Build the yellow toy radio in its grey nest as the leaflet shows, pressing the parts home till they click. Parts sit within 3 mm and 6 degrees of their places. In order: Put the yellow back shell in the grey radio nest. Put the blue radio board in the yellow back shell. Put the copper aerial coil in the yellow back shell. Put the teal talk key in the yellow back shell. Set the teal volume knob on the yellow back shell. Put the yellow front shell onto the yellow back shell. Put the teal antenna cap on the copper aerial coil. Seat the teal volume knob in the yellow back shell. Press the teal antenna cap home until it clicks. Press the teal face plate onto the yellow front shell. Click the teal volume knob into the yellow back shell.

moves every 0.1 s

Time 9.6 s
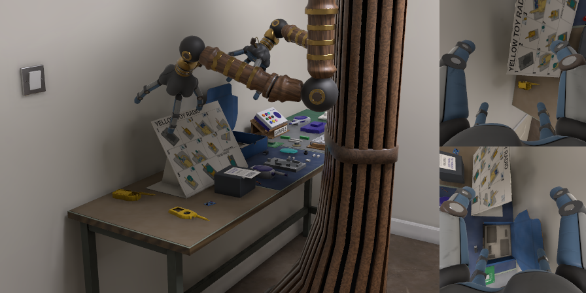C516 R517610876437572470468512594196t500390679i609500679m500609679r391500679e625574816 L454610759467573559594518529196t500610679i610500679m500390679r390500679e573588688

R501499499 L501499499t500499500i499500500m500501500r501500500
R498496496499502499500 L497502498496499500500t500494500i494500500m500506500r506500500
R494492492498504498500 L491507496490498499500t500488500i488500500m500512500r512500500
R491489489498506496500 L482514492483496498500t500489500i488500500m500512500r512500500
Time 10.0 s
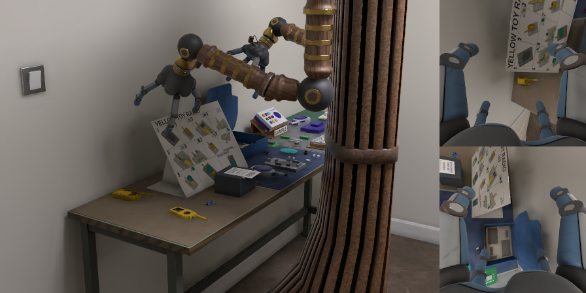C516 R516608874438573471473515595196t500390679i609500679m500609679r391500679e625574815 L451612758467579551593521529181t500600679i600500679m500400679r400500679e570588689

R488488487497507495500 L472522489478494497500t500492500i489500500m500511500r511500500
R487487487496507496500 L464527486479492497500t500495500i489500500m500511500r511500500
R487487487497507496500 L459531485483490498500t500495500i489500500m500511500r511500500
R489487487497507495500 L458533486488491494500t500494500i489500500m500511500r511500500
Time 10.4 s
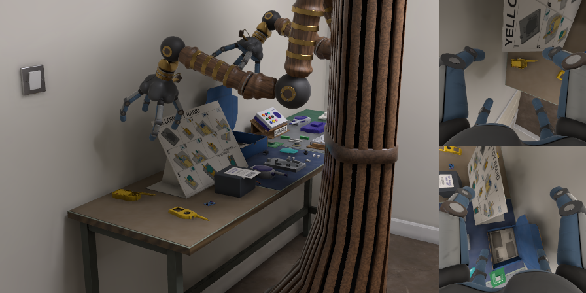C516 R510603869440576474485521597196t500390679i609500679m500609679r391500679e622575814 L435626752467592523591525534159t500592679i587500679m500413679r413500679e554587696

R490486486496506496500 L458533489493494488500t500492500i489500500m500511500r511500500
R491488488497505497500 L463529494494496484500t500492500i489500500m500511500r511500500
R492491490498505497500 L472524502493497483500t500491500i488500500m500511500r512500500
R494492492498504497500 L478520507491498484500t500491500i488500500m500512500r512500500
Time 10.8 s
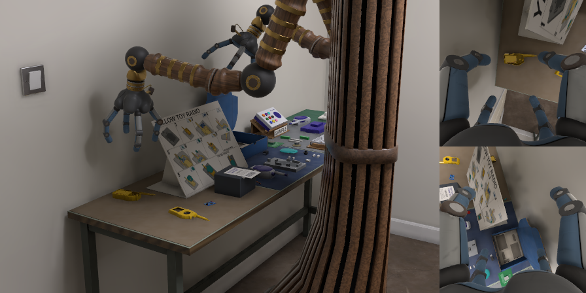C516 R505599864443578476495526596196t500390679i609500679m500609679r391500679e619577815 L420639751489599511592506538135t500581679i573500679m500427679r427500679e529580705

R497494495 L483515508491498487500t500491500i488500500m500512500r512500500
R500497498499501500500 L488511509492498492500t500491500i488500500m500512500r512500500
L495507506495498496500t500491500i495500500m500510500r505500500
L500502501498499499500t500489500i495500500m500505500r505500500
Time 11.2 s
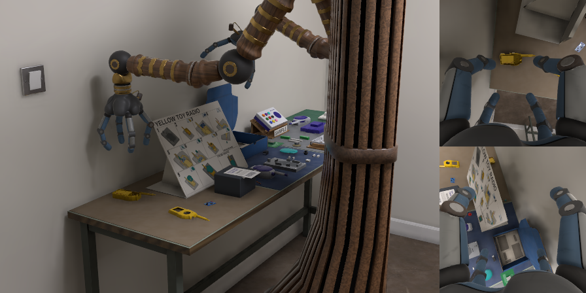C516 R504598864443578476497527596196t500390679i609500679m500609679r391500679e618577815 L416644754501600500592499540110t500569679i561500679m500440679r439500679e512571713

R502499498 Lt500488500i496500500m500503500r504500500
L501499498t500499499i496500499m500504499r504500499
Lt500489498i480500496m500519496r520500496
Lt500496500i499500500m500501500r501500500
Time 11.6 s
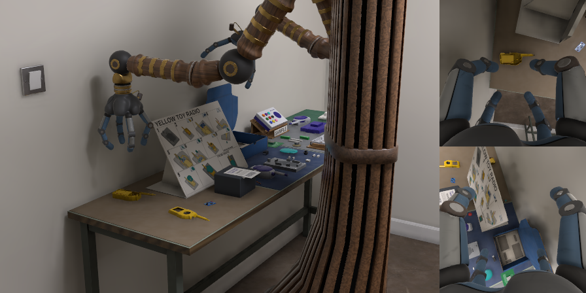C516 R505598863443578476496527596196t500390679i609500679m500609679r391500679e618577815 L416644754500600500592500540088t500558678i549500677m500451677r451500677e512571713

Lt500490499i490500498m500509498r510500498
Lt500501501i509500502m500491502r491500502
L502498499m500493501
hold
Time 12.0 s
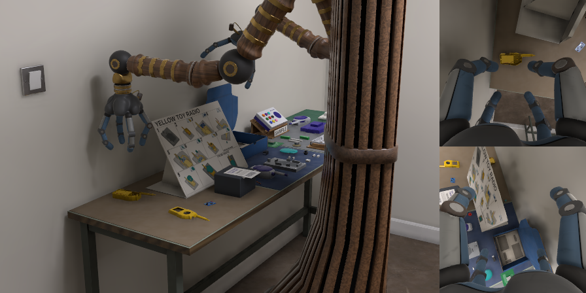C516 R505598864443578476496527596196t500390679i609500679m500609679r391500679e618577815 L416643754500600500592500540093t500557679i556500679m500445679r444500679e512571713

Lt500501500i503500500r497500500
hold
R501500499 L501500499
R501504499e499505502 L501504499e499504501
R501511498e499513502 L501511499e499511501
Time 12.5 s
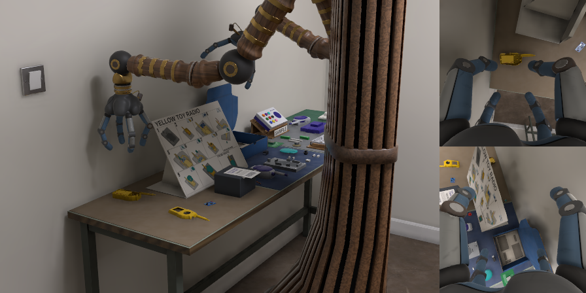C516 R505599864443578476496527596196t500390679i609500679m500609679r391500679e618578815 L416644754500600500592500540095t500557679i557500679m500443679r443500679e512572713

R501518498e499519501 L501518499e499518501
R501523499e500521500 L501523499e498520501
R501524499e500521500 L501525499e498520501
R502523499e500521500 L501523499e499520500
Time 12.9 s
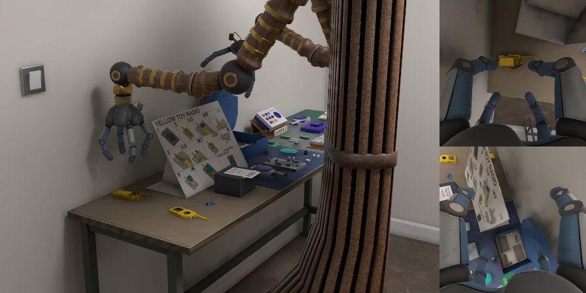C516 R504609864443578476496527596196t500390679i609500679m500609679r391500679e619586815 L416655754500600500592499540095t500557679i557500679m500443679r443500679e512580713

R502520499e499521501 L501519499e499520500
R502520498e498521501 L501519499e499520501
R501520498e498522501 L501520499e498520501
R501519499e498522501 L501520499e498520500
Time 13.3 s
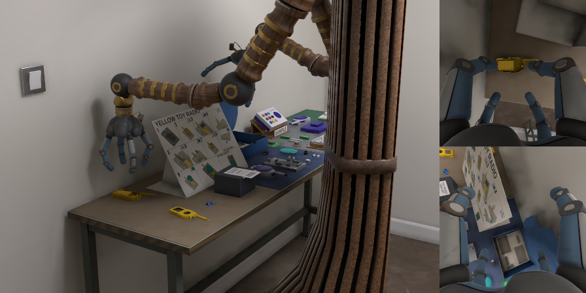C516 R505618863443578476496527596196t500390679i609500679m500609679r391500679e619595815 L416664754500600500592500540095t500557679i557500679m500443679r443500679e512590713

R501518499e497522501 L501518499e498519500
R501518499e498521501 L501518499e499519501
R501515499e497521502 L501515499e499519501
R501509499e496518502 L501509499e499515501
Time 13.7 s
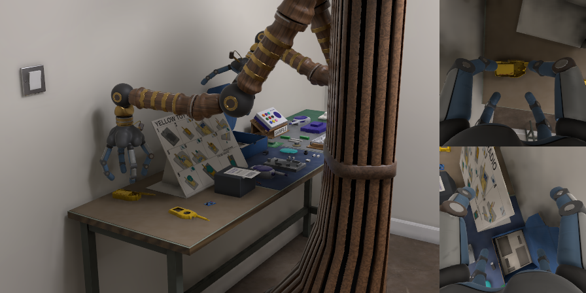C516 R505626864443578476496527596196t500390679i609500679m500609679r391500679e619604815 L416672754500600500592500540095t500557679i557500679m500443679r443500679e512599713

Le498506500
hold
hold
hold
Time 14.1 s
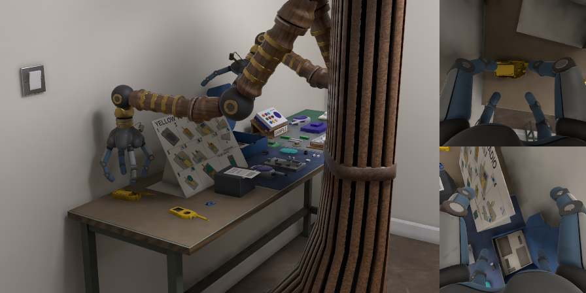C516 R505627863443578476496527596196t500390679i609500679m500609679r391500679e618606815 L416673754500600500592500540095t500557679i557500679m500443679r443500679e512600713

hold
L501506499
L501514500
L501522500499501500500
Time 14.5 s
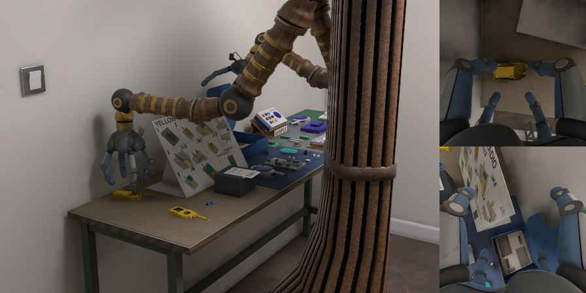C516 R505627864443578476496527596196t500390679i609500679m500609679r391500679e618606815 L416677754500600500592500540095t500557679i557500679m500443679r443500679e512600713

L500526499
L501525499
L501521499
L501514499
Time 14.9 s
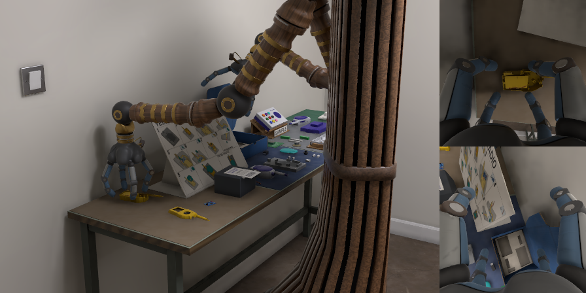C516 R504627864443578476496527596196t500390679i609500679m500609679r391500679e618606815 L416688754501600499592500539095t500557679i557500679m500443679r443500679e510599714

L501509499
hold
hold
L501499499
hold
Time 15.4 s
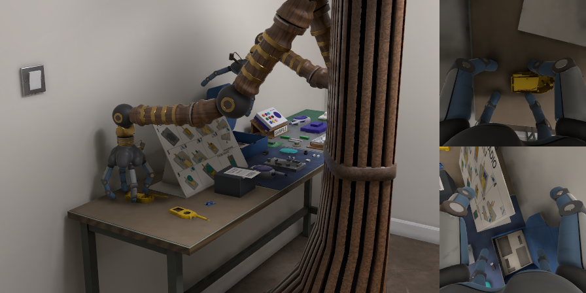C516 R505627864443578476496527596196t500390679i609500679m500609679r391500679e618606815 L416690754500600499592500539095t500557679i557500679m500443679r443500679e510599714

hold
hold
L501493499
L502487499
L506485497500499500500
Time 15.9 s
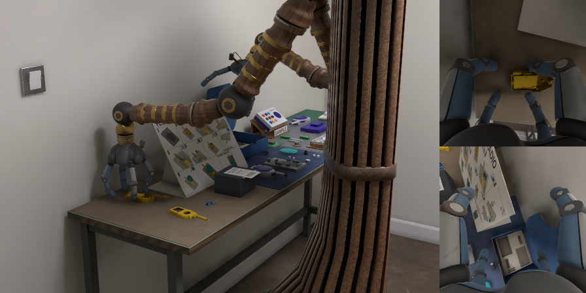C516 R504627864443578476496527596196t500390679i609500679m500609679r391500679e618606815 L416687754500600500592500539095t500557679i557500679m500443679r443500679e511599714

L512487494500498500500
L517493491500497500500
L520498490500496500500
L520502490500496500500
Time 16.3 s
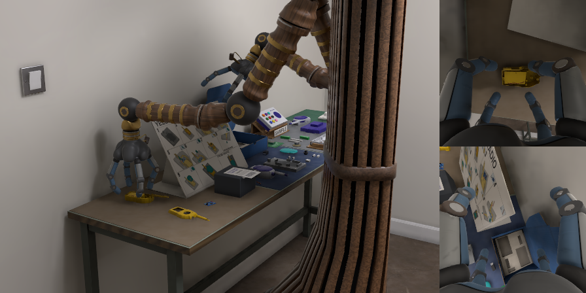C516 R505627864443578476496527596196t500390679i609500679m500609679r391500679e618606815 L422683750500600500590500543095t500557679i557500679m500443679r443500679e519604711

L518504490500496500500
L512508493
L505512497
L501512499
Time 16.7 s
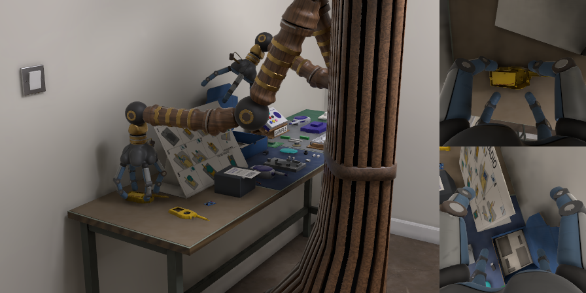C516 R505627863443578476496527596196t500390679i609500679m500609679r391500679e618606815 L428687748500600500589500546095t500557679i557500679m500443679r443500679e524607708

L500508500
L501504499
L502501499
hold
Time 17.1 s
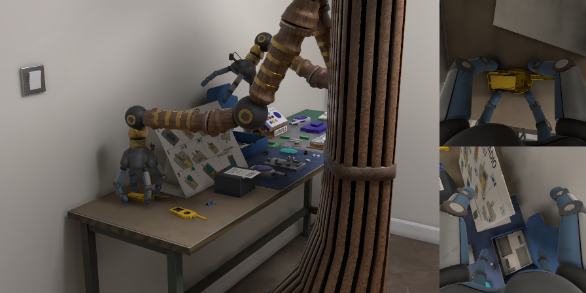C516 R504627864443578476496527596196t500390679i609500679m500609679r391500679e618606815 L427690748500600500589500546095t500557679i557500679m500443679r443500679e523607709

hold
Lt500497500i497500500m500502500r503500500
Lt500495500i495500500m500505500r505500500
Lt500495500i495500500r505500500
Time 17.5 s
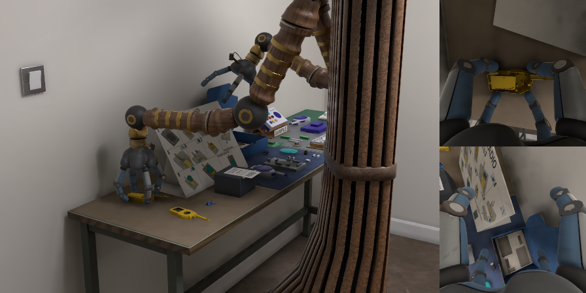C516 R504627864443578476496527596196t500390679i609500679m500609679r391500679e618606815 L427690748500600500589500546088t500554679i554500679m500446679r446500679e523607709

Lt500495500i495500500m500505500r505500500
Lt500495500i495500500m500504500r505500500
Lt500495500i495500500m500504500r505500500
Lt500495500i495500500m500504500r505500500
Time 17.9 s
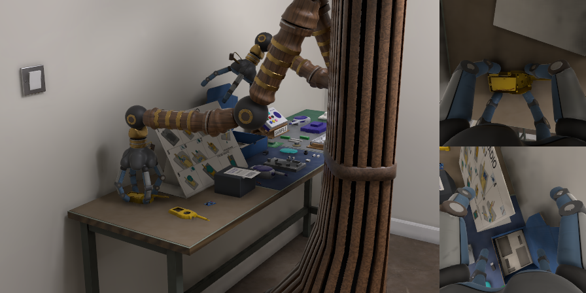C516 R505627864443578476496527596196t500390679i609500679m500609679r391500679e618606815 L428690748500600500589500546078t500548679i549500679m500451679r451500679e523607709

Lt500495500i495500500m500504500r505500500
Lt500498499i497500499m500503499r503500499
Lt500493497i489500496m500512496r512501496
Lt500487495i481499493m500520493r520501493
Lt500485495i479499492m501521493r522501492
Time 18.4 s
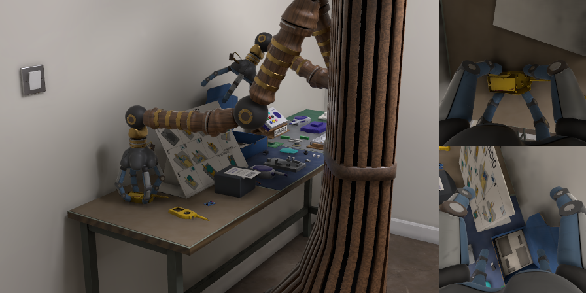C516 R505627864443578476496527596196t500390679i609500679m500609679r391500679e618606815 L428690748500600500589500546069t500544678i545502678m498455677r455498678e523607709

Li481496493m503518494r521503492
Li489493496r519507493
Lr519508493
Li489492497r519509493
hold
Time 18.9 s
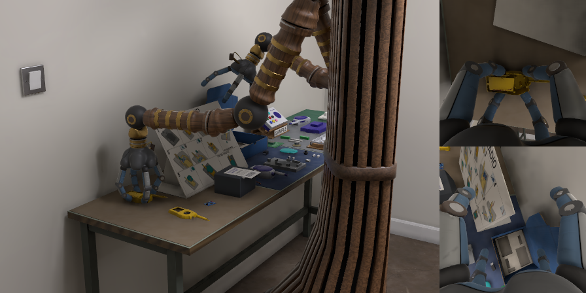C516 R505627864443578476496527596196t500390679i609500679m500609679r391500679e618606815 L428690748500600500589500546065t500542678i539503676m498458677r456496678e523607709

L500498499i488491496r519510493
L499494497
L498490494i488490495r519512492
L496489489500498500500
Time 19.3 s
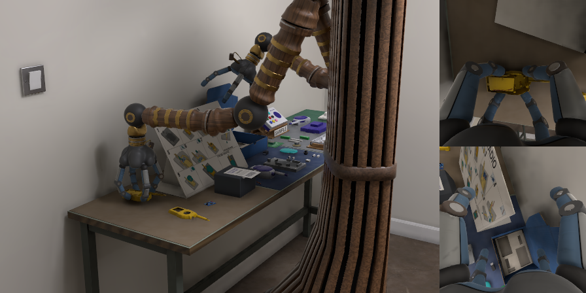C516 R504627864443578476496527596196t500390679i609500679m500609679r391500679e618606815 L427687746500600500589500546065t500543678i539503676m497458677r456497678e523607708

L494488483
L495486473501499503500i489490496m506515495r519512493
L499485467502501505500i489489496r519513492
L510482471502508509500
